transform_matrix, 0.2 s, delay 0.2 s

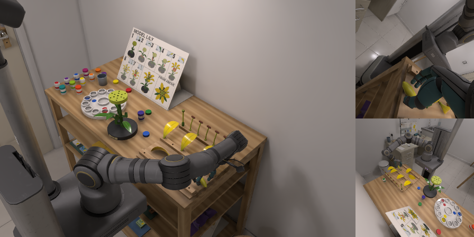R 405 -160 33, 4 16 -99, -92 39 2, 32, tips 12 17 104, 18 62 105, 3 62 106. Base. Camera -238 -669 1022, 54 55 -64, 71 -70 0
matrix: -0.383 -0.923 0.044 0.405 -0.910 0.385 0.156 -0.160 -0.161 0.020 -0.987 0.033; gripper: 0.032; thumb: 0.012 0.017 0.104; index: 0.018 0.062 0.105; middle: 0.003 0.062 0.106
base: 0.000 0.000 0.000

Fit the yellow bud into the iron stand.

matrix: -0.384 -0.922 0.045 0.405 -0.909 0.386 0.156 -0.160 -0.161 0.019 -0.987 0.030; gripper: 0.030; thumb: 0.012 0.019 0.104; index: 0.018 0.060 0.105; middle: 0.003 0.060 0.105
